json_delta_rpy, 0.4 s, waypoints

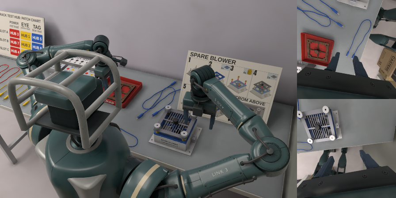R 387 -167 243, 0 1 -100, 31 -95 -1, 80. L 379 279 223, 1 0 -100, -98 -22 0, 42. Base. Camera -224 -486 968, 56 50 -66, 62 -78 -7

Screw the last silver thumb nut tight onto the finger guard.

{"right": {"position": {"x": 0.6, "y": -20.1, "z": 8.9}, "rotation": {"roll": -0.3, "pitch": 0.1, "yaw": 0.0}}, "left": {"position": {"x": -0.2, "y": 0.3, "z": 0.1}, "rotation": {"roll": 0.0, "pitch": -0.1, "yaw": -0.1}}, "base": {"forward": -0.1, "left": -0.1, "turn_left": 0.0}}
